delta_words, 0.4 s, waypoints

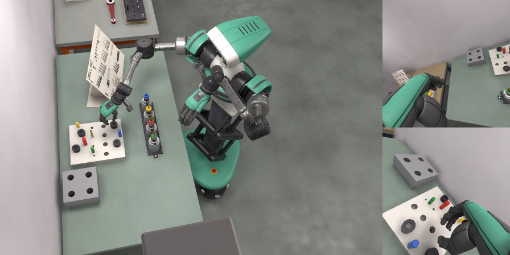R -304 1651 1035, 0 100 1, -86 1 -50, 21, tips 15 29 125, 24 65 125, 6 65 125, -10 40 66, -22 39 59. L 100 1294 870, 0 100 0, 74 0 67, 96, tips 15 12 123, 21 -106 124, 4 -106 125, -13 -107 122, -28 -104 102. Base. Camera 1834, 7 85 52, 100 -8 0

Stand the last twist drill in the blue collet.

R left 113 down 55 near 18 cw 2t500500500i500501500r500500500l500500500 L right 0 tipaway 0 B500500500
